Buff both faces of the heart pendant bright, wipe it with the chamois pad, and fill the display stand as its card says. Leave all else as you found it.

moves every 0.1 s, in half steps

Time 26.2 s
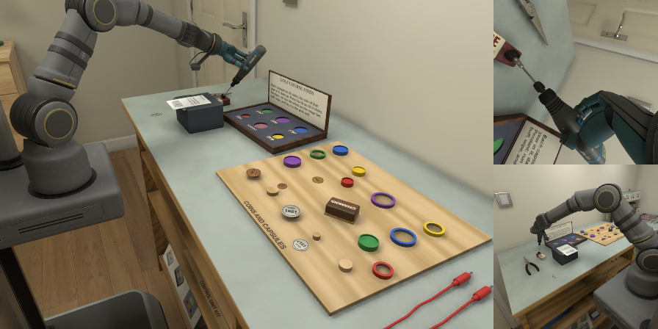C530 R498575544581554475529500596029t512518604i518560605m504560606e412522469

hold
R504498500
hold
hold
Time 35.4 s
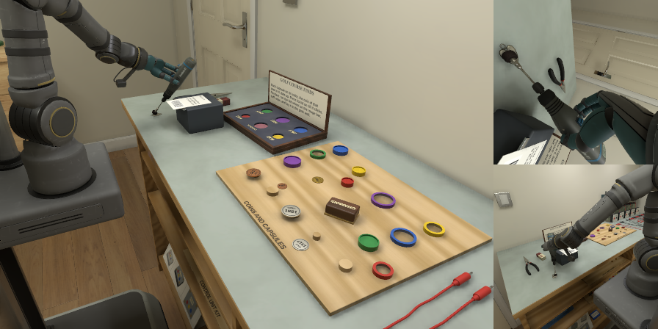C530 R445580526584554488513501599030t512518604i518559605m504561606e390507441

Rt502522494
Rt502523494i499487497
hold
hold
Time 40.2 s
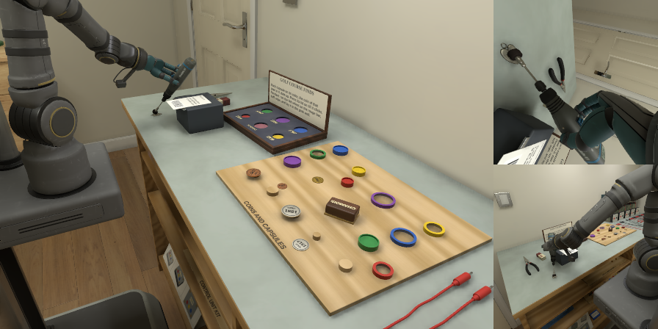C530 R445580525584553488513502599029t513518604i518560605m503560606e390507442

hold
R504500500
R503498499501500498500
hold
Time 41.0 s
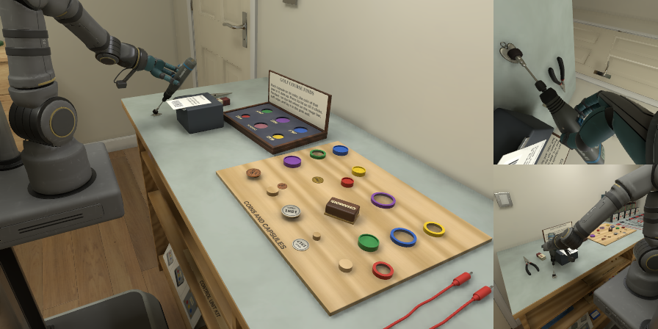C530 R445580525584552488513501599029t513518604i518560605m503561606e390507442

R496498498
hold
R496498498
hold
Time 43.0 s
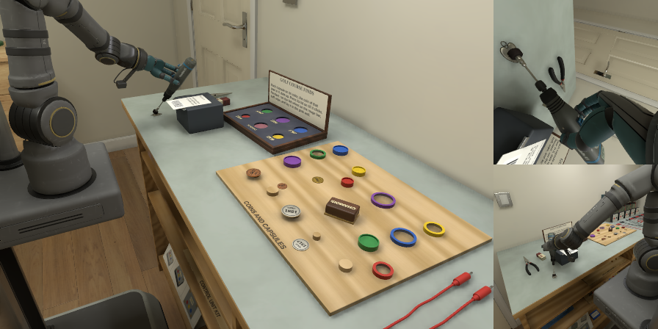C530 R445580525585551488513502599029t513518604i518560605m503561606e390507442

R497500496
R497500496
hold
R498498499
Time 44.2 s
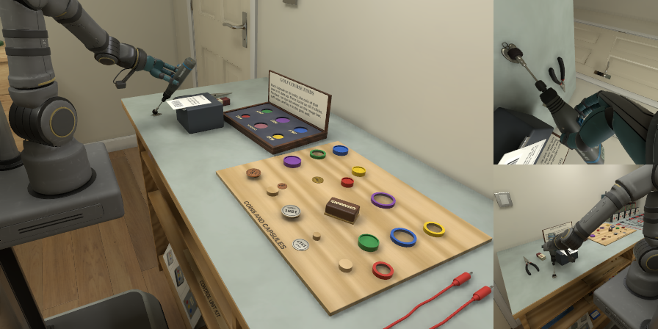C530 R445580525585551488513502599029t513518604i518560605m503561606e390507442

hold
hold
hold
hold
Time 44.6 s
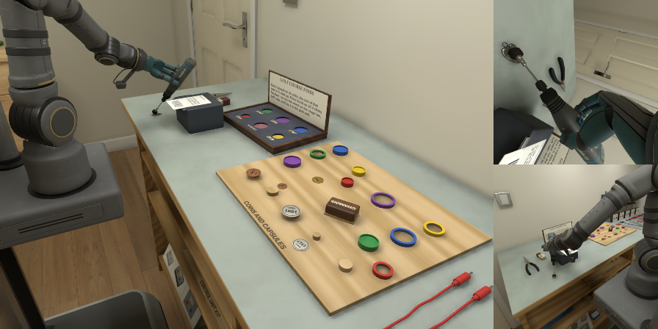C530 R445580525585551488513502599029t513518604i518560605m503561606e390507442

hold
hold
R503498499
R504498500
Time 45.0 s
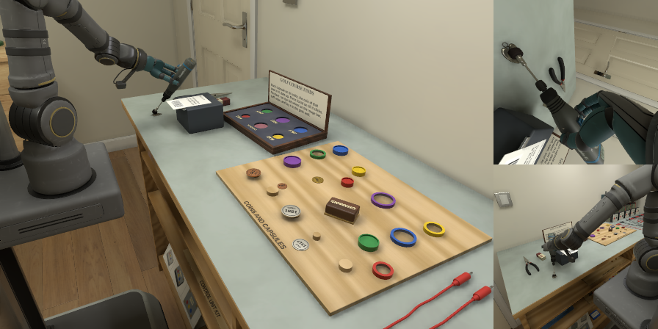C530 R445580525585551488513502599029t513518604i518560605m503561606e390507442

hold
R504498500
hold
hold
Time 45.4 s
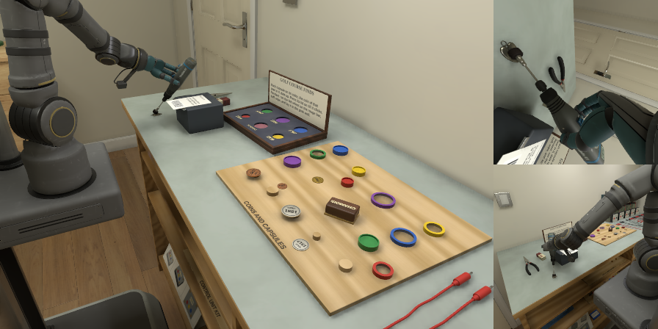C530 R445580526585551488513502599029t513518604i518560605m503561606e390507442

hold
hold
R498498499
hold
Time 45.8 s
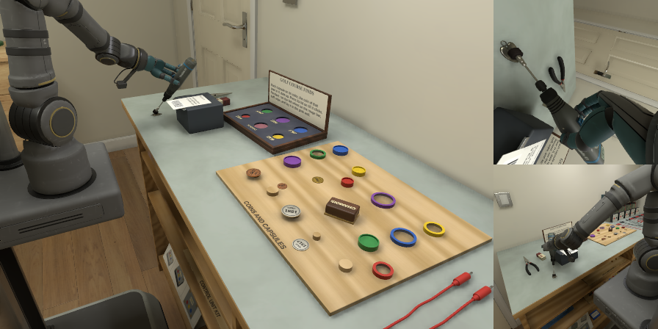C530 R445580526585551488513502599029t513518604i518560605m503561606e390507442

R496498498t500523493i500486496m500490496
R497498496
R497498496
hold
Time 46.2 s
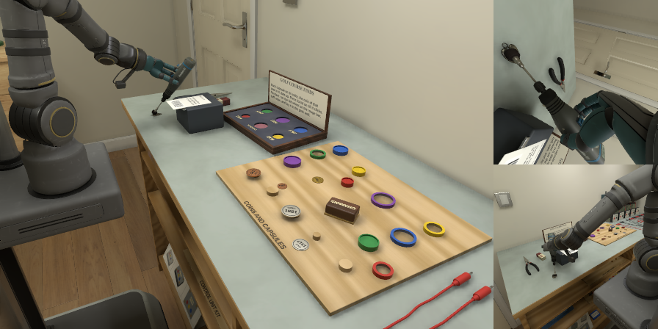C530 R444580525585551488513502599029t512518604i518560605m503560605e390507442

R499500497t501525492i499485496
hold
hold
R503498499t502525492
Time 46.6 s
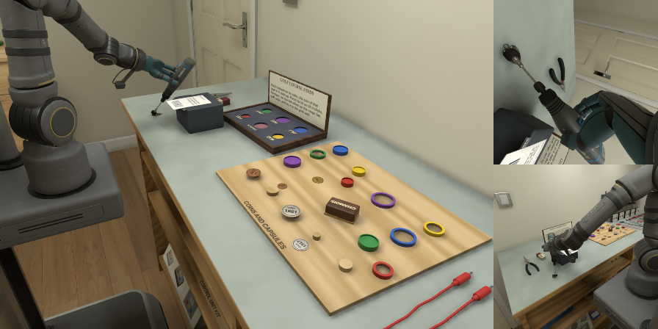C530 R444580525585551488513502599029t511518604i518559605m503561605e390507442

R504498500
R506498501499500497500
R506498501
R506498501
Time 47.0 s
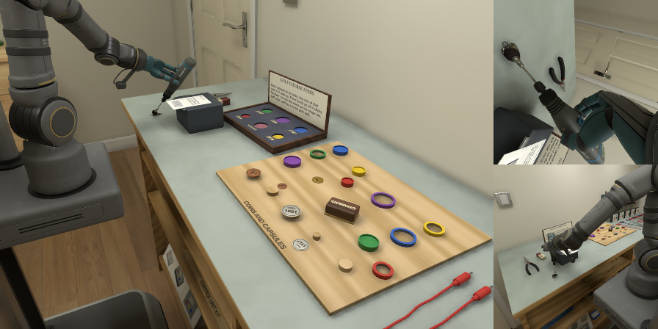C530 R445580525585551488513502599029t511518604i518559605m503561605e390507442

hold
hold
Rt503524493i499486496
R503498499
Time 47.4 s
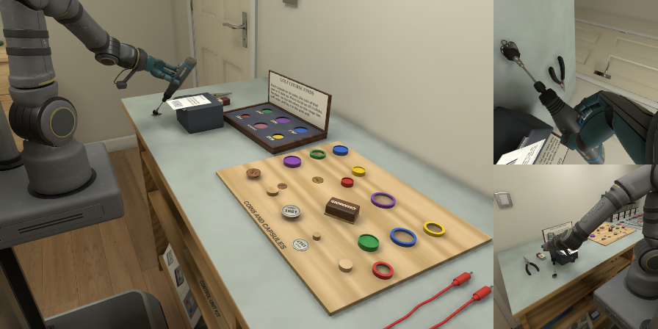C530 R445580526586550488513502599029t512518604i518560605m503560605e391507442

hold
R501498498
R499500497
R497500496
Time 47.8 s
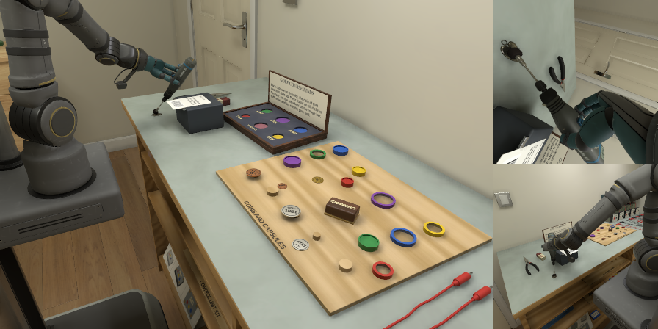C530 R445580525585550488513502599029t512518604i518560605m503560605e391507442

hold
R496498498
R496498498
hold
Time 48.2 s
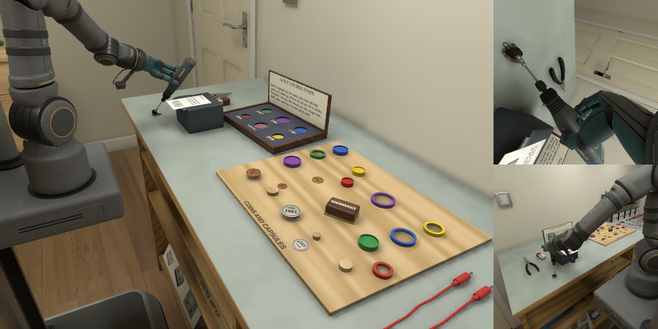C530 R444580525585550488513502599029t512518604i518560605m503560605e390507442

hold
hold
hold
R503498499
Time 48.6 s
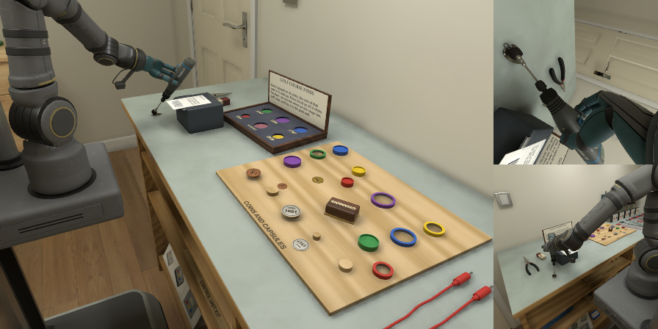C530 R444580525585550488513502599029t512518604i518560605m503560605e390507442

R504498500
hold
R506498501
hold
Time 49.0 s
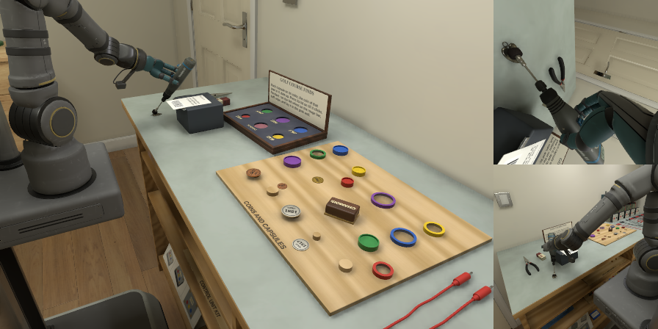C530 R445580525585550488513502599029t512518604i518560605m503560605e390507442

R507500499
hold
hold
R503498499
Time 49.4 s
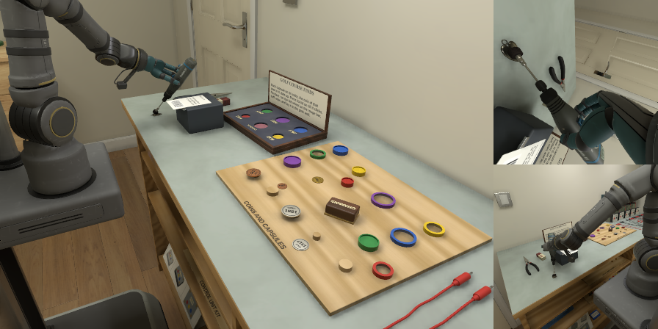C530 R445580526586550488513502599029t512518604i518560605m503560605e391507442

hold
R500498500
R498498499
R496498498
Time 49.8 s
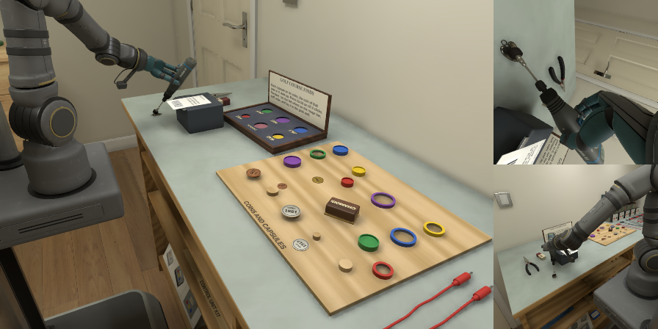C530 R445580526585550488513502599029t512518604i518560605m503560605e391507442

R497498496
R497498496
R497498496
hold
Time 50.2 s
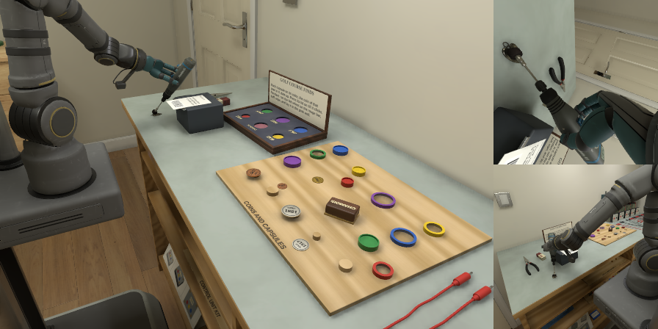C530 R445580525585550488513502599029t512518604i518560605m503560605e390507442

hold
hold
hold
hold
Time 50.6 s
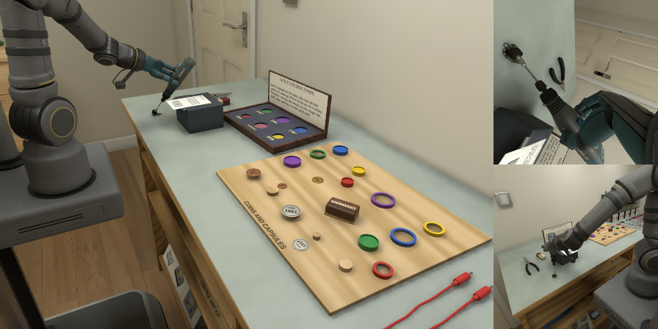C530 R444580525585550488513502599029t512518604i518560605m503560605e390507442

R504500500
hold
hold
R503498499
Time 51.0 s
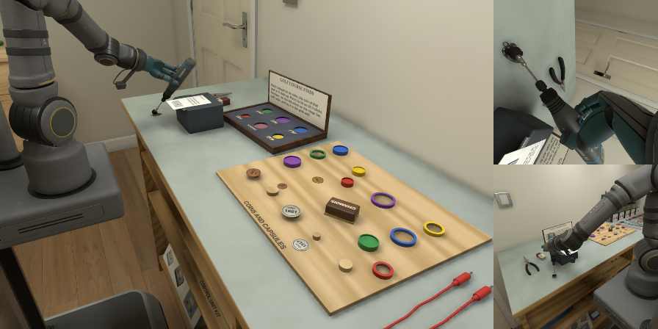C530 R445580525586550488513502599029t512518604i518560605m503560605e390507442

hold
hold
hold
hold
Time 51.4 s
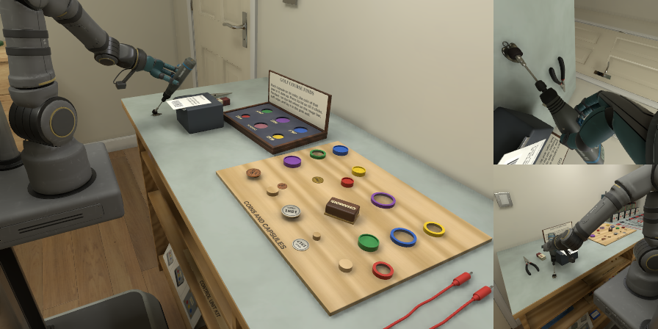C530 R445580525585550488513502599029t512518604i518560605m503560605e390507442

hold
R503498499
R504498500
hold
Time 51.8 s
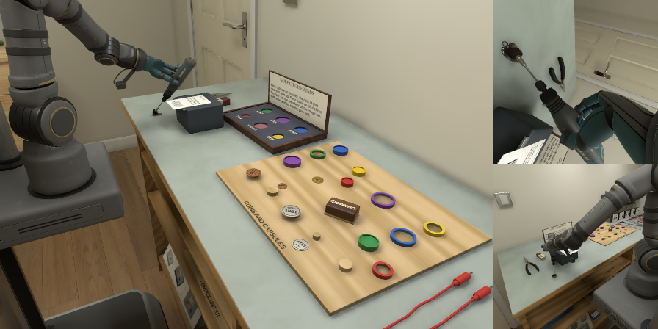C530 R445580525585550488513502599029t512518604i518560605m503560605e390507442

R504500500
hold
hold
hold
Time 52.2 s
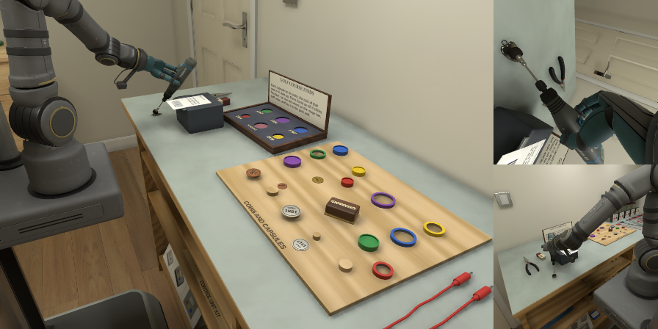C530 R445580526586550488513502599029t512518604i518560605m503560605e391507442

R501498498
R499498497
hold
R497498496
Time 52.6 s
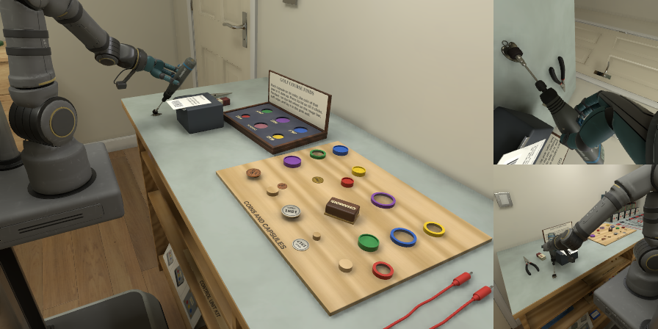C530 R445580525585550488513502599029t512518604i518560605m503560605e390507442

R496498498
R496498498
hold
R499498497
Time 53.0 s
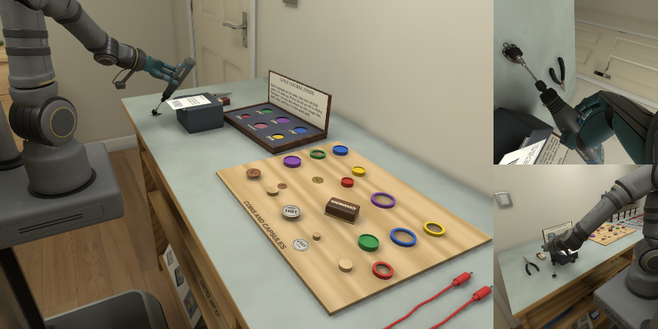C530 R444580525585550488513502599029t512518604i518560605m503560605e390507442

hold
hold
R503498499
R504500500
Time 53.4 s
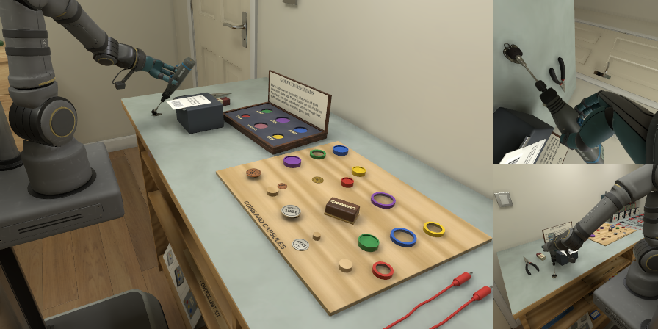C530 R444580525585550488513502599029t512518604i518560605m503560605e390507442

R506500501
R506500501
R506498501
hold
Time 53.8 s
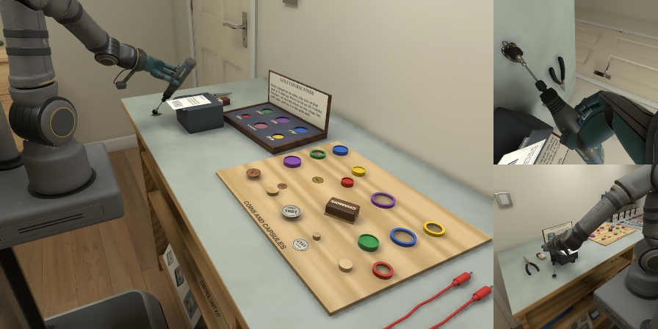C530 R445580526585550488513502599029t512518604i518560605m503560605e390507442

R504498500
hold
hold
hold
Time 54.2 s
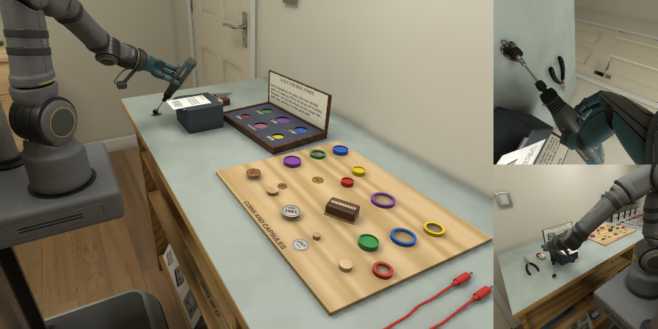C530 R445580526585550488513502599029t512518604i518560605m503560605e391507443

R501498498
R499498497
R497498496
hold
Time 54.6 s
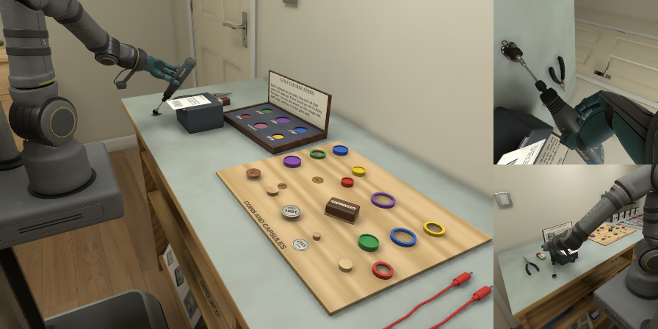C530 R445580525585550488513502599029t512518604i518560605m503560605e390507442

R497498496
R496498498
hold
hold
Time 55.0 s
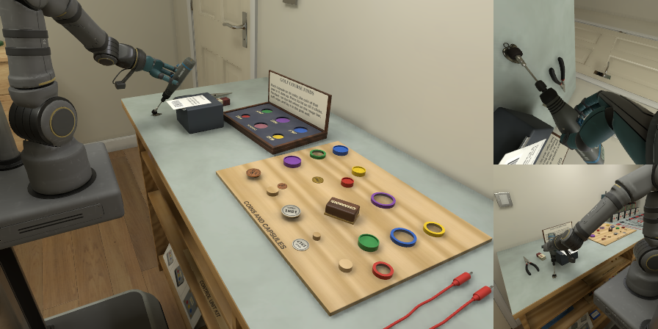C530 R444580525585550488513502599029t512518604i518560605m503560605e390507442

hold
hold
R503500499
R504500500
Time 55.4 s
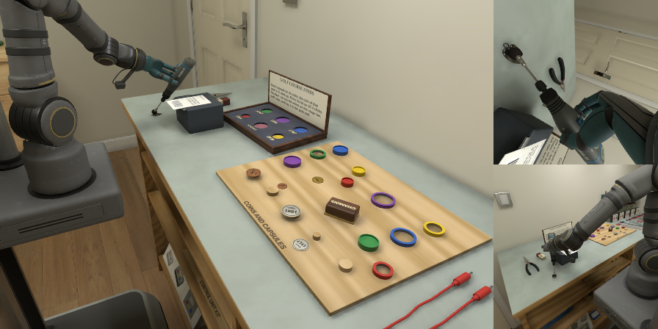C530 R444580525585550488513502599029t512518604i518560605m503560605e390507442

hold
R507498499
hold
R507498499
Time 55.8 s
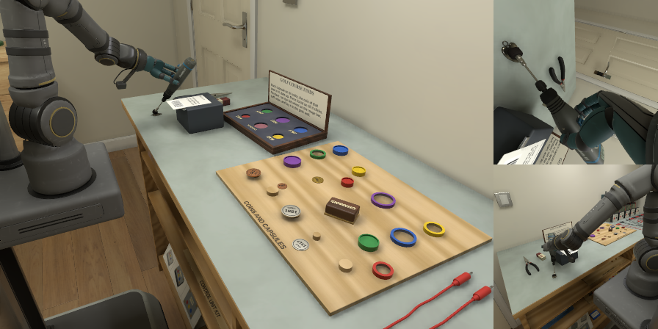C530 R445580525585550488513502599029t512518604i518560605m503560605e390507442

hold
hold
hold
hold
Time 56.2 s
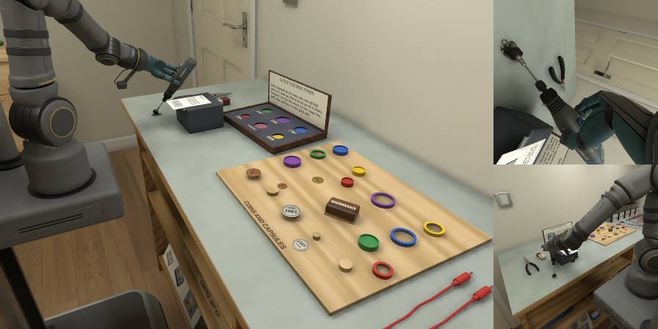C530 R445580526585550488513502599029t512518604i518560605m503560605e391507442

R500498500
R498498499
R496498498
hold
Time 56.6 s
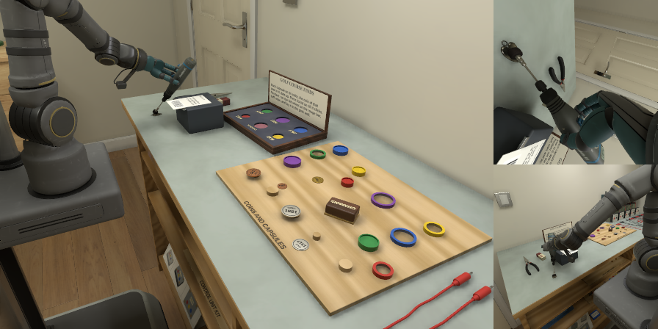C530 R445580526585550488513502599029t512518604i518560605m503560605e390507442

R497498496
R497498496
hold
hold
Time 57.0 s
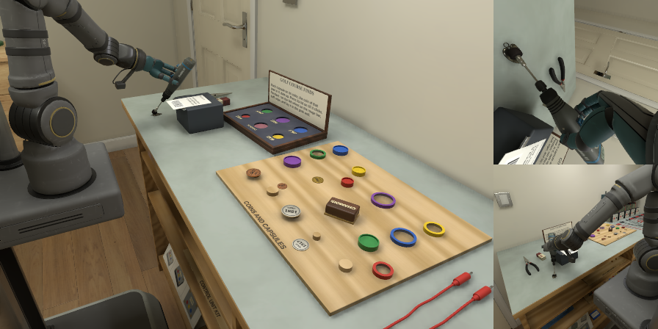C530 R444580525585550488513502599029t512518604i518560605m503560605e390507442

hold
hold
R503500499
R504500500
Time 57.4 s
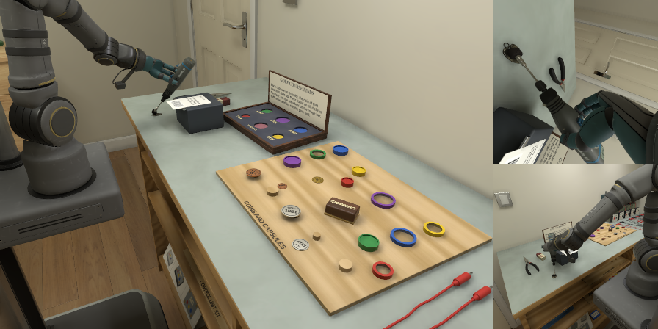C530 R444580525585550488513502599029t512518604i518560605m503560605e390507442

hold
R504498500
hold
hold
